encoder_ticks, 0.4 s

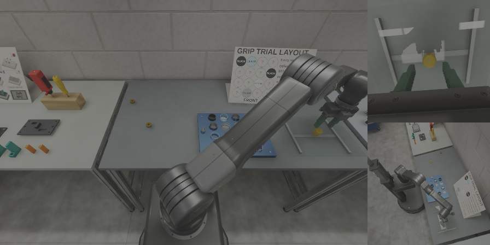R joints 57 67 33 0 80 -57, 404 -642 87, 0 0 -100, 0 -100 0, 52. Torso joints 451. Base. Head 0 49. Camera -91 -3 670, 66 0 -75, 0 -100 0
2692,2812,2423,2047,2954,1403,52,451,0,0,2048,2047,2603

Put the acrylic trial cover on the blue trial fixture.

2694,2843,2434,2047,2913,1401,52,452,0,0,2048,2046,2602
